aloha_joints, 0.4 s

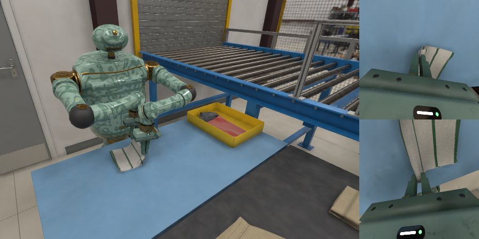R joints 93 7 -98 121 -135 114 84, 301 -8 66, -1 -14 -99, -13 -98 14, 12. L joints 88 13 -88 96 -131 99 45, 451 -28 65, -2 -14 -99, -12 -98 14, 6. Torso joints 264. Base. Camera 1168 -396 655, -69 56 -46, 62 79 3
[1.543, 0.226, -1.543, 1.678, -2.280, 1.729, 0.793, 0.05, 1.623, 0.126, -1.709, 2.110, -2.355, 1.992, 1.471, 0.11, 0.264, 0.000, 0.000, 0.000]

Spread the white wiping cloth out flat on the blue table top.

[1.555, 0.218, -1.539, 1.675, -2.270, 1.739, 0.785, 0.00, 1.635, 0.129, -1.699, 2.112, -2.335, 2.004, 1.462, 0.06, 0.264, 0.000, 0.000, 0.000]
